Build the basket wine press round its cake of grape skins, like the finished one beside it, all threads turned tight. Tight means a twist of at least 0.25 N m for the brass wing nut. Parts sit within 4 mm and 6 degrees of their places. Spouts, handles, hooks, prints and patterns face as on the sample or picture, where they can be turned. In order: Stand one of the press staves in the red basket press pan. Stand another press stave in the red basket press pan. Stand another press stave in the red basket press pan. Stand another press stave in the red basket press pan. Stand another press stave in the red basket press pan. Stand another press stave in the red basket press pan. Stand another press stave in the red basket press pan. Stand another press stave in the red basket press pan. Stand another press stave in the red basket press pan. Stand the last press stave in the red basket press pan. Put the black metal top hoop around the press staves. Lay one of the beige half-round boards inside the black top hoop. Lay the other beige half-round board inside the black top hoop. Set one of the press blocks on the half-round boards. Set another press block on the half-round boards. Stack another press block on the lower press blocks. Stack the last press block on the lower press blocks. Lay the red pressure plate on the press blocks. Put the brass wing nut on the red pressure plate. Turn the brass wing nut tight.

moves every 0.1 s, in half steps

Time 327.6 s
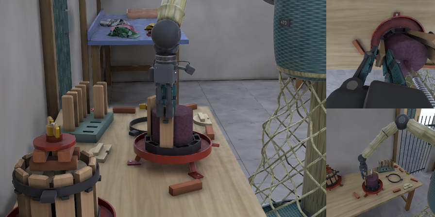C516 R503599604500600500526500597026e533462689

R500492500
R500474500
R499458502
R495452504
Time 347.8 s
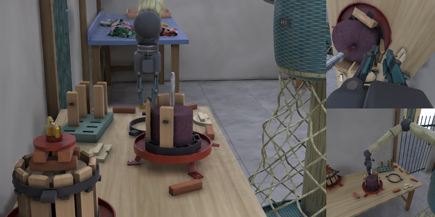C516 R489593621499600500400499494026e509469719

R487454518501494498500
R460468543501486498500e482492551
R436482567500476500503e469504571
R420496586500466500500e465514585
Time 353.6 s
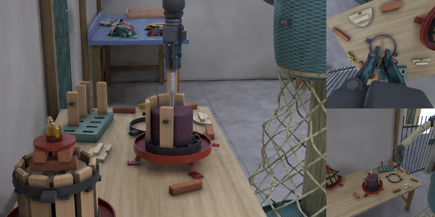C516 R512584707500600500450500413013e507462810

R554482420500516500500e486474412
R540482411500516500500e487478403
R529482396498518499500e490480393
R521480383498520499500e491482384
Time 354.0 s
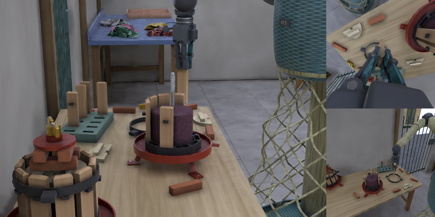C516 R521580687500600501440500420013e504457789

R514480375498520499500e495488382
R511482373498518499500e500492382
R510484375497516500500e504498386
R510486375497516500500e508502388
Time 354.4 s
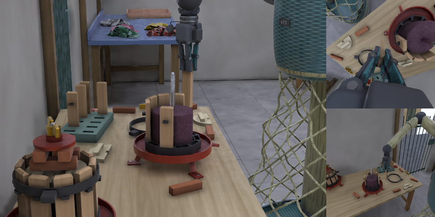C516 R523576659500600501429500429013e504455763

R511498380499514502500e508512391
R509508389499512502500
R505526413497510500500
R503538441497506500500
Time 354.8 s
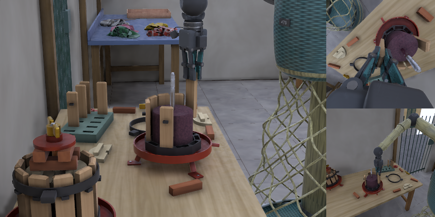C516 R525580638500600500424500436013e506458741

R499544470500504500500
R498542489e493528478
R498526499
hold
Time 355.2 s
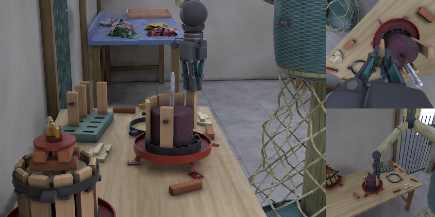C516 R525587635500600501423500436013e505464734

hold
hold
R498512499499500502500
R496526499
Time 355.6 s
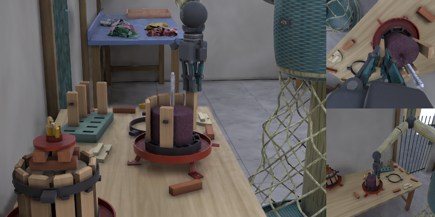C516 R525589635499600500423500436013e505464734

R497534498
R498534499
R502532501
R500540503e492526490
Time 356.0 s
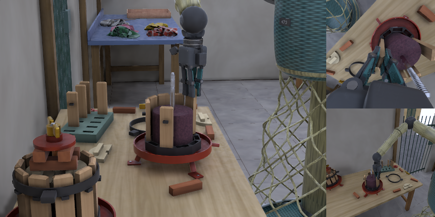C516 R525592635499600499423499436014e505465732

R499548502
R497548500
R499538502
hold
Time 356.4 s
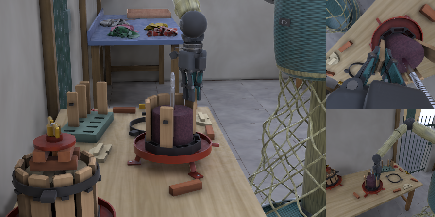C516 R525595635499600500423499436013e504468731

hold
hold
R497518500
R499510502
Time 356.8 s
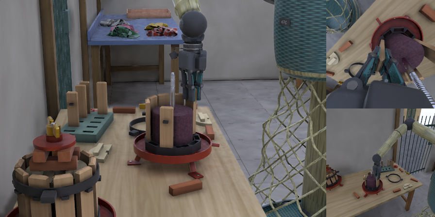C516 R525595635499600500423500436013e505468731

R499502502
R499496502
R500492500501500498500
R500492500502500497500
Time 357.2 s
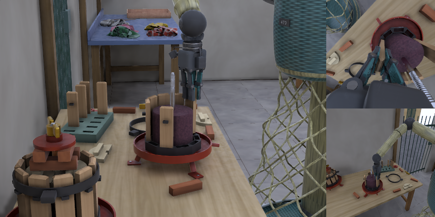C516 R525594635500600500423500436013e505467732

R500496500
hold
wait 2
R502502501
R502504501
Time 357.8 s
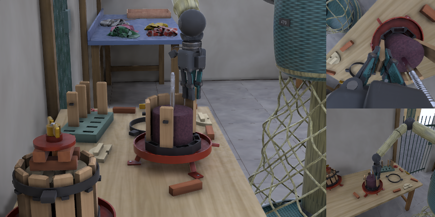C516 R525594635501600501423501436013e504467732

R502508501
R501510498
R501512498e495516497
R500510500e496514499
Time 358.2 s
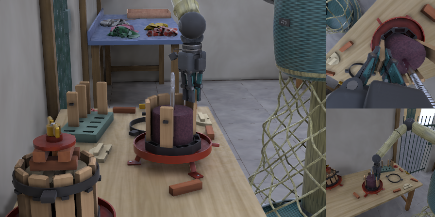C516 R525596635501600501423501436013e504469731

R499512502
R500510500
R501510498
R501510498
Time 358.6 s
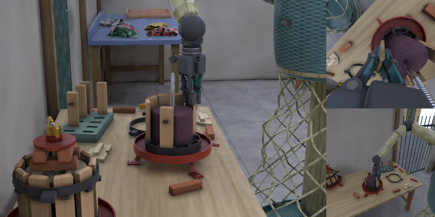C516 R525599635501600501423501436013e504471731

R500510500
R500506500
hold
hold
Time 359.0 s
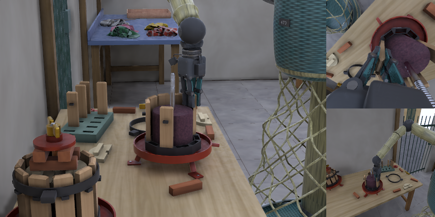C516 R525600635501600501423501436013e504471730

R500500500501500498510
hold
hold
hold
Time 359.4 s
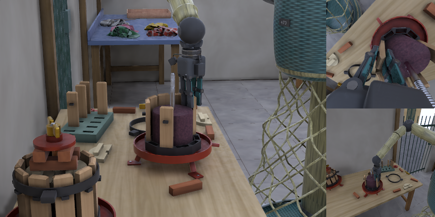C516 R525600635502600501423502436023e504472730

hold
R501502498500500500493
hold
hold
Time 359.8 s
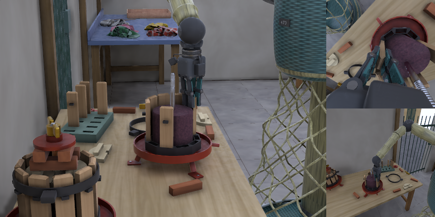C516 R525600635502600501423502437016e504472730

hold
hold
hold
hold
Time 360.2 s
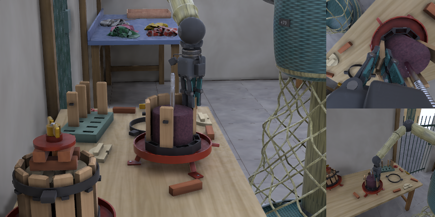C516 R525600635502600501423502437016e504472730

hold
hold
hold
hold
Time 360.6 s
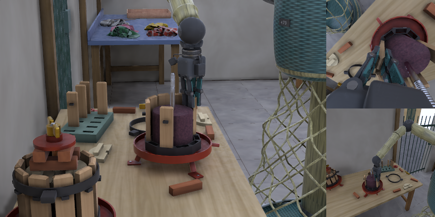C516 R525600635502600501423502437016e504472730

R500480500500500500507
R500460500
R500446500e503472520
R497448505e502476526
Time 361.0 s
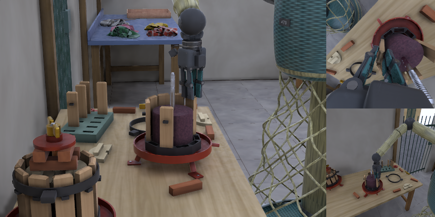C516 R525592635501600501423502437023e504467732

R471456517500496500500e495482538
R446470528500492500500e487496550
R419482543500490500500e480506564
R400490555500486500505e477514574
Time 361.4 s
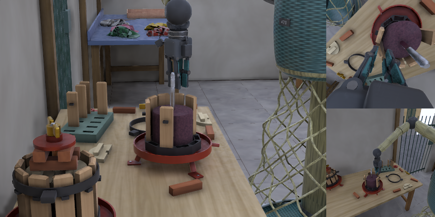C516 R511586642501600501427502432023e502466743

R392494556500482500500e477520574
R391500558500478500506e479524571
R391502558502478501500e482526568
R391500558500476503503e485524563
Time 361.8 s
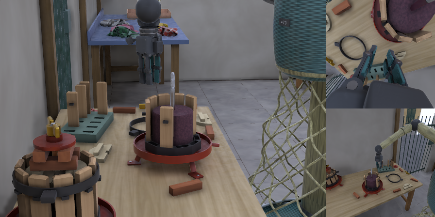C516 R487585655501600501439502421032e497471759

R393500559499476502500e486528558
R391502558499476502500e488528555
R391502558500474503500e489530546
R392500556500474503500e491528540
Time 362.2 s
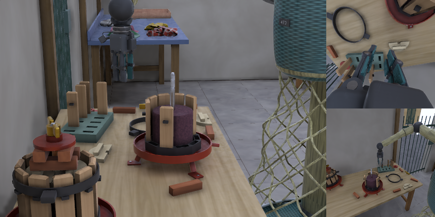C516 R463586667500600501455501411033e495477771

R391502558500474500500e492530539
R391502558499476502503e491532530
R391502558499478502500e492534526
R392504556500478503500e493532517
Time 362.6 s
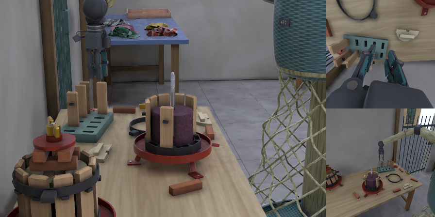C516 R439586680501600500472500404036e493484778

R395510556500480503500e491536509
R400518552500482503500e492538501
R416530543499486502500e492538494
R435538533499488502500e491540489
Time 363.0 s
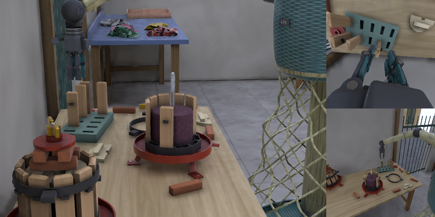C516 R419591690501600500484500401036e491493779

R462540520500492503500e493536493
R481534506500496503500
R496520499
hold
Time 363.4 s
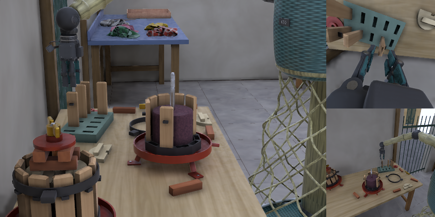C516 R415597693500600500487500401036e490499778

hold
hold
R501518496
R502538494
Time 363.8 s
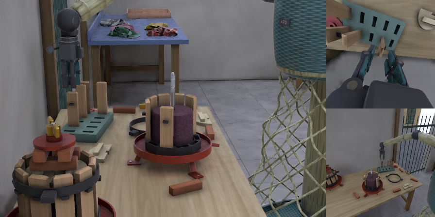C516 R415600692500600500487500401036e490499777

R502548494
R500544497
R500538500500500500500
R502528501
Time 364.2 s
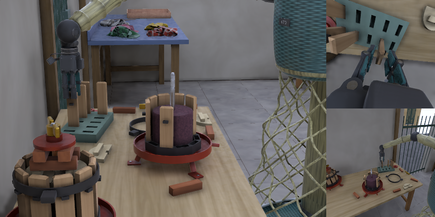C516 R415609692500600500487500401036e489504774

R502514501
hold
hold
R501498498500500500464
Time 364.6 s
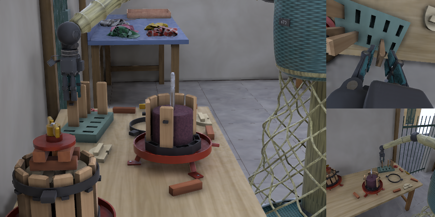C516 R415610692500600500487500401036e489505774

hold
hold
hold
hold
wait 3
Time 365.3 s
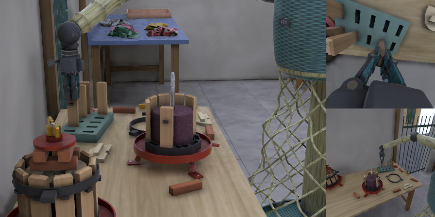C516 R415610692500600500487500401013e489505774

R501478498e501494508
R501458498
R502444494
R506442485500502500500
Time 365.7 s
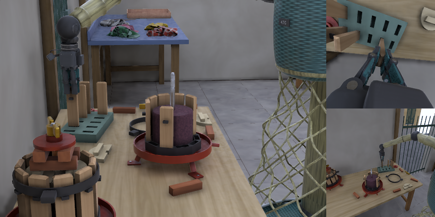C516 R415603691500600500487500401013e490502776

R512450452500506500500
R519458421500510500500e501484447
R527464392501514498500e502492421
R530466377500518500500e506492409
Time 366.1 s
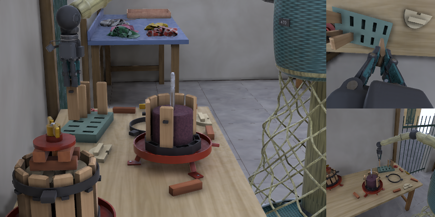C516 R418594676500600500480500402013e490497765

R534472372502522501500e511494398
R534474375500524503500e514496400
R540476384499524502500e516494411
R549474392498522499500e518492422
